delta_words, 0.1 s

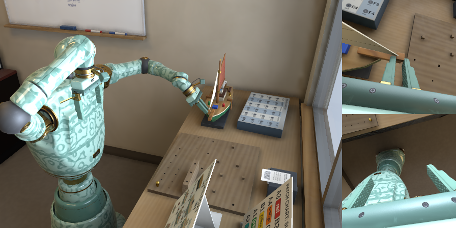R -283 522 951, 0 100 0, -32 0 -95, 110. L 176 804 1426, 65 74 -20, -30 1 -95, 15. Base. Camera 1800, 0 50 87, 100 1 0

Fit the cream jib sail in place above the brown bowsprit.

R right 0 L right 6 down 8 tipnear 1 cw 1 tipright 2 close 15 B500500500
